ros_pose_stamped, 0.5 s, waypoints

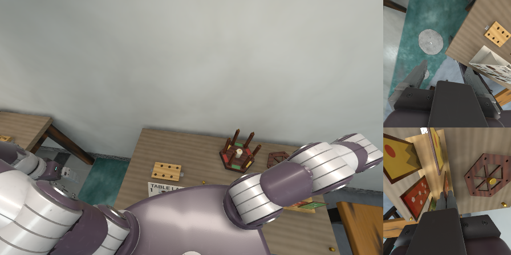R 125 -585 148, 1 -1 -100, 94 -34 1, 6. L 279 419 407, -1 0 -100, 0 -100 0, 94. Base. Camera 11 -16 1019, 55 -12 -83, -21 -98 0
right_pose: {position: {x: 0.1249, y: -0.5849, z: 0.1482}, orientation: {x: 0.817, y: 0.576, z: 0.001, w: 0.005}}
right_gripper: {position: 0.0063}
left_pose: {position: {x: 0.2791, y: 0.4185, z: 0.4065}, orientation: {x: 1.000, y: 0.000, z: -0.004, w: 0.002}}
left_gripper: {position: 0.0940}
base: {forward: 0.0000, left: 0.0000, turn_left: 0.000}

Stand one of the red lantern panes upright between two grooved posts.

right_pose: {position: {x: 0.1480, y: -0.5798, z: 0.1982}, orientation: {x: 0.844, y: 0.536, z: 0.003, w: 0.004}}
right_gripper: {position: 0.0000}
left_pose: {position: {x: 0.2789, y: 0.4186, z: 0.4066}, orientation: {x: 1.000, y: 0.000, z: -0.004, w: 0.003}}
base: {forward: 0.0002, left: 0.0001, turn_left: 0.000}
